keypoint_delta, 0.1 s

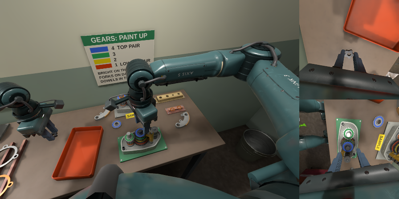R -27 373 260, -1 100 0, -54 0 84, 44. L -386 441 264, 0 100 0, 22 0 -98, 27. Base. Camera 495, 0 69 72, 100 0 0

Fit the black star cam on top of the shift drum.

R528490527493500497509500505 L537462501494500525504501473
